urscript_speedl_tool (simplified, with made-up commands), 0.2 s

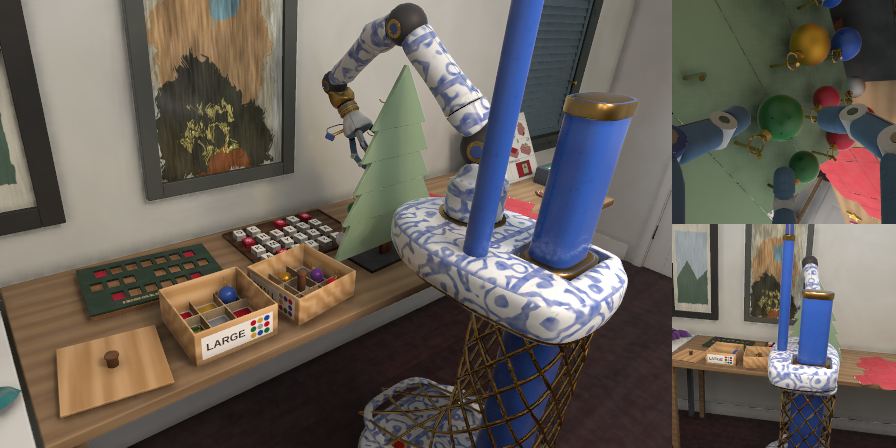R 136 421 1327, 50 76 -41, 26 32 91, 56, tips 0 -36 147, 31 18 147, -31 18 147. Base. Camera 707, 2 43 90, 100 -6 0

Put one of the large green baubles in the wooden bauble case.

speedl(in_tool([-0.010, 0.007, 0.001, 0.00, 0.00, 0.00]), a=5)
rq_move(154)
set_thumb([0.000, 0.000, 0.000])
set_index([0.000, 0.000, 0.000])
set_middle([0.000, 0.000, 0.000])
set_base([0.000, 0.000, 0.00])
